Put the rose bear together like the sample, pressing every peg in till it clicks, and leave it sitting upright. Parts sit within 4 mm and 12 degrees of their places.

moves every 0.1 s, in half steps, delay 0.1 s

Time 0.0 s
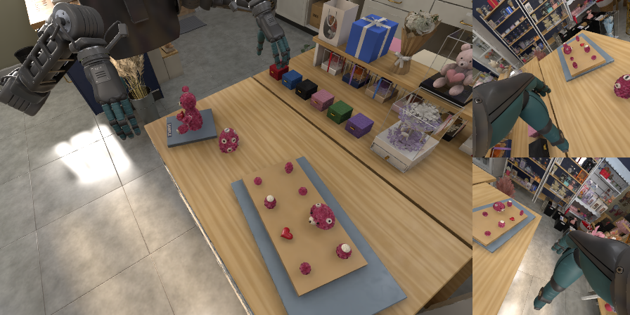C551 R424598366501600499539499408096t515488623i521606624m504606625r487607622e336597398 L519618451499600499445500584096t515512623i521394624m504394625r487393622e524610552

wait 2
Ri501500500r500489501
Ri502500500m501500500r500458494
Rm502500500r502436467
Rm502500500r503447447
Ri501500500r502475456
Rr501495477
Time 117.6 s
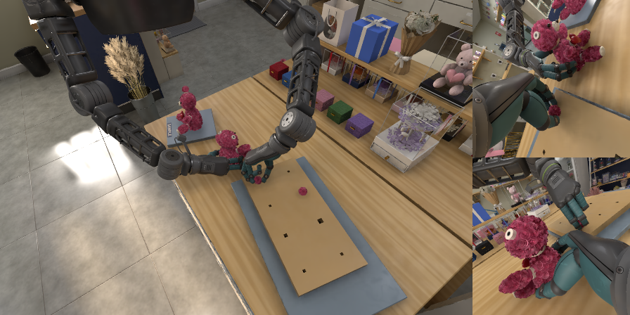C551 R478670387537558572589500454075t517501624i525589626m506592625r490543555e370616414 L501664359495594467599500483020t515471624i524436625m506437625r490458557e546592451

L499438511505502513500
L499428522511502520500
L497424530514502526500t501490498r500499499
L494428537514504531500t502489497i499507498m500504498
L492438542516504532500t502488497m500505498
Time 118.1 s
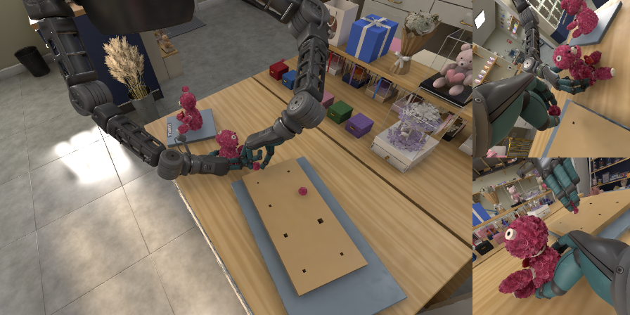C551 R478670387537558572589500454075t517501624i525589626m506592625r490543555e370616414 L501649363482595473598513482020t515471624i524436625m506437625r490458557e549588453

L489446543516504532500e515482520
L486456544516504532500
L485464546515504534500
L480480548515502534500
L474492547516502532500
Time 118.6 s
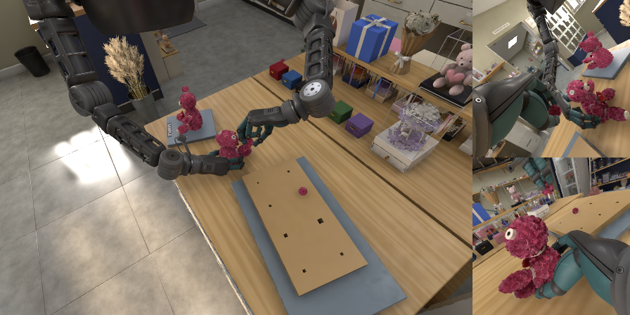C551 R478670387537558572589500454075t517501624i525589626m506592625r490543555e370617414 L496635375453587488588545484019t515471624i524436625m506438625r490457556e553585460

L473508540512504526500
L474518528510504518500
L484516515505500509500
L493508506
Rt505557486m499472493 L500502500500500500500
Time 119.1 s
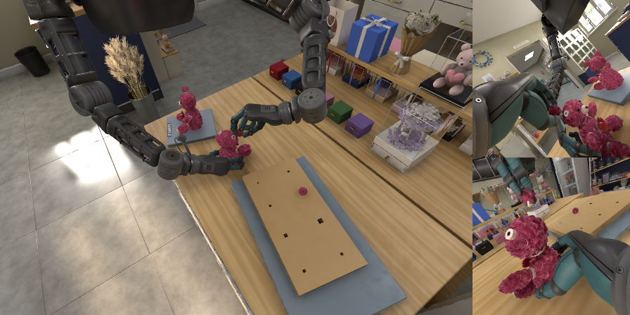C551 R478670387537558572589500454075t517501624i525589626m506592625r490543555e370617414 L490636383439579495579560487019t515471624i524436625m506438625r490457556e551588463

hold
L500500500
L499502502
L497504503499502497500
L495508502
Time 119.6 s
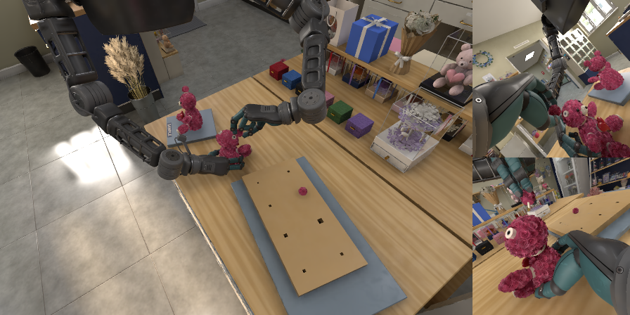C551 R479670387537558572589500454075t519501624i524589626m506592624r490543555e370617414 L490637383439579495579560487019t515471624i524436625m506438625r490457556e551588462

L492510503
L491512505
L491512505
L491512505
L491512505
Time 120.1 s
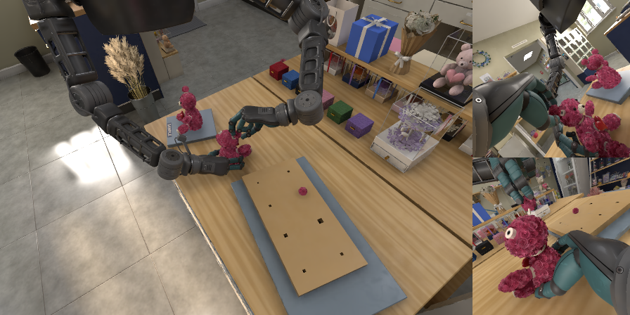C551 R479670387537558572589500454075t519501624i524589626m506592624r490543555e370617414 L489639384440580495579559486019t515471624i524436625m506438625r490457556e550589463

Rt502557486 L494508504
hold
hold
L497502501t501489497i498508498m500503499
L497504501t502478493i498513496m500508497r500501501
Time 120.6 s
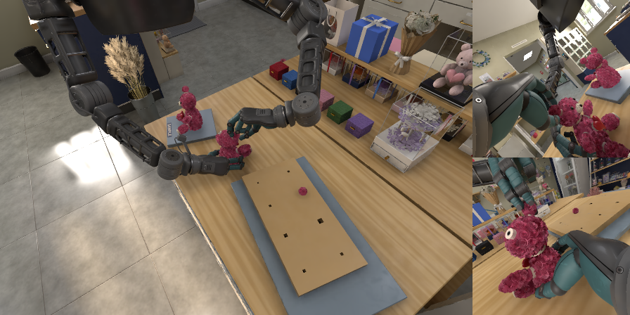C551 R478670387537558572589500454075t518501624i524589626m506592624r490543555e370617414 L488640385440580495579559486019t516471624i524436625m506438625r490457556e550590463

L497504501t504465485i497520492m499515493
Lt505458479i496524490m499519491
Lr500499500
Li496525490r500499499
L497502501
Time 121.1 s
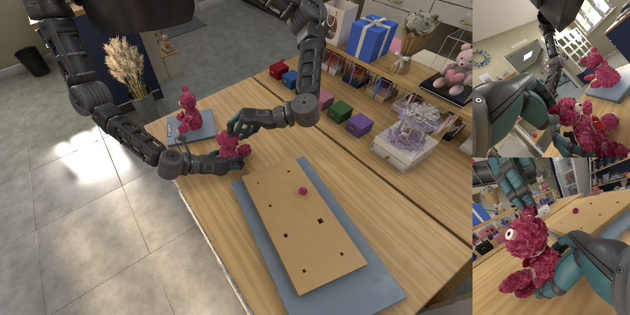C551 R478670387538558572589500454075t517501624i524589626m506592624r490543555e370617414 L487641385440580495579559486017t516469624i522436625m506439625r490457557e550590463

R501504498 L497504503t504462481i499524490m499517491
R505504498 L494506504t503469487i498520493m499514494r500500499
R508504497 L493508506t503467485i497521492m499515493
R509502495e509488484 L490512507501500498500t504463482i495522491m498517492
R511502494e508486482 L490514508t505459479i496524490m498519491
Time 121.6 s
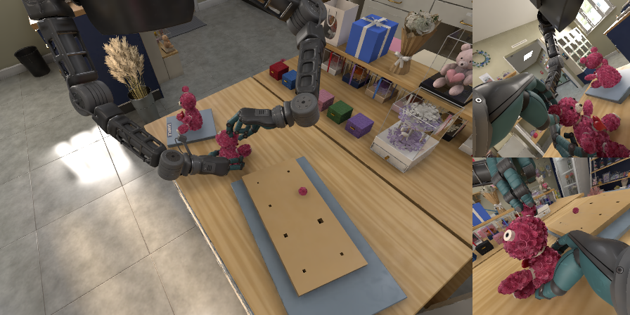C551 R479670387537558572589500454075t518499624i525588625m506590624r490543555e371616413 L487641385440580495580559486017t515469624i525437625m507439625r490457555e550590463

R514502493499500502500t503560485i497473497m500475494e512488484 L488516508t506459479
R514502493e514490484 L487520509m500519490
R514502493t501561485i497476497m499477497e514490484 L484520510t509460479i493518493m502520490
hold
R513500495
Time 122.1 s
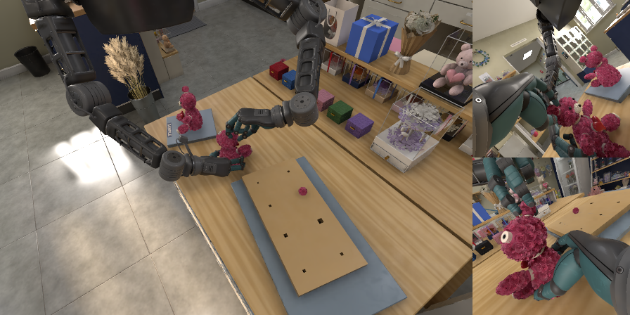C551 R480670386537558572589500455075t519497624i525586625m507588623r490543555e371614411 L486641385441580494580558486014t510468623i527441624m502438625r490457555e550590463

hold
R513502495
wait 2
L484520510
R516502494e515488487
Re515486483 L483522512
hold
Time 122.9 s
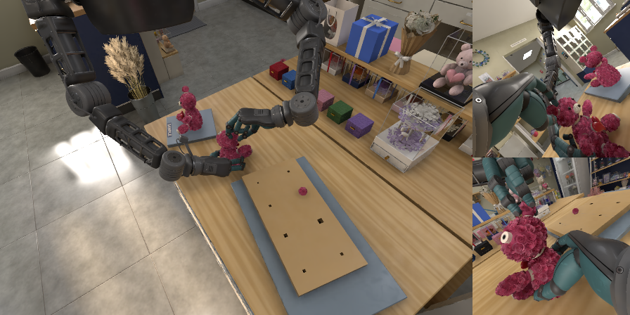C551 R480670386537558572589500454074t519497624i525585625m506587624r490543555e371613409 L487641385441580494580558486014t510468623i526440625m501438625r490457555e550590464

hold
R513500495
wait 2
R516502494e518488489 L481524513
Re520486485
R517500492 L480526515
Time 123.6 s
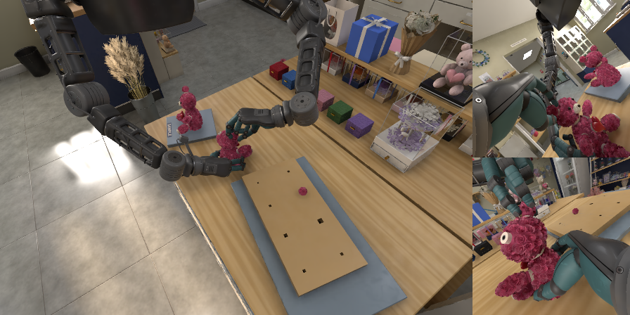C551 R480670386537558572589500454074t520497624i525584625m506587624r490543555e371612408 L486642385441580494580558486014t509468623i526441625m501438625r490457555e550590464

Re519486487
hold
hold
hold
R502500501 L488516508t505478493i497509497m503511496
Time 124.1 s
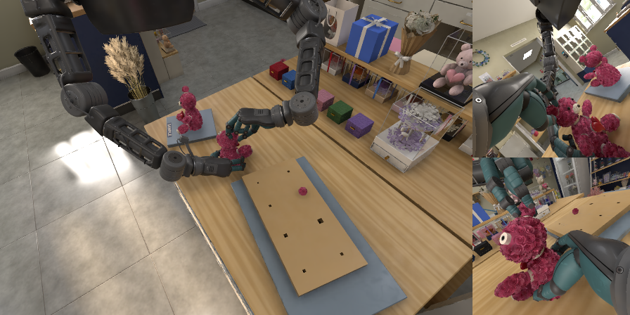C551 R480670386537558572589500454073t520496624i524584625m506586624r490543555e371612407 L486642385441580494580558486014t509468623i526441625m501438625r490457555e550590464

R490500507 L494508504t501500500i500501500m500501500
R488502508 L495504502t500502500i500498500m499498500
R490504507t501559486i498475498m500476496 L497504501t500504500i500496500m499497500
Lt501510500i501489500m500490500r500501503
Rt502555487i498471497m500472495 L498500499t504510501i500488500m503488500r500501505
